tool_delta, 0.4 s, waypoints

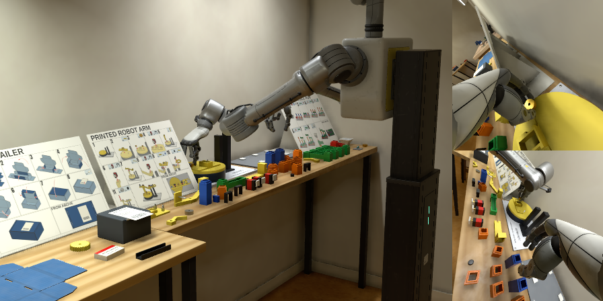R 229 412 2551, 0 100 0, -97 0 -22, 43, tips 14 21 134, 26 80 135, 7 80 135, -11 43 71. L -144 515 2326, 0 100 0, 71 0 70, 19, tips 15 -32 134, 26 -68 135, 6 -67 134, -11 -46 61. Base. Camera 604, 0 20 98, 100 0 0

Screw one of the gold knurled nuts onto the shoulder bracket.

R500501500500500500501t500500500i500500500m500501500r500500500 L501500492500500500485t501483495i499506498m500509497r500501500 B500500500
